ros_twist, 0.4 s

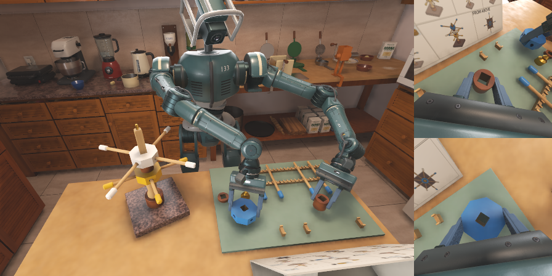R 600 57 57, 40 -15 -91, -36 -93 0, 80. L 598 320 63, 48 -60 -64, -78 -63 0, 40. Base. Camera 1040 -89 655, -82 6 -56, 9 100 -3

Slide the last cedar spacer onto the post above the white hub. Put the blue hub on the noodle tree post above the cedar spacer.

right_twist: {linear: {x: -0.062, y: -0.094, z: 0.174}, angular: {x: -0.01, y: 0.11, z: 0.37}}
right_gripper: {position: 0.070}
left_twist: {linear: {x: -0.039, y: -0.129, z: 0.167}, angular: {x: 0.00, y: 0.00, z: -0.01}}
left_gripper: {position: 0.030}
cmd_vel: {linear: {x: 0.000, y: 0.000}, angular: {z: 0.000}}
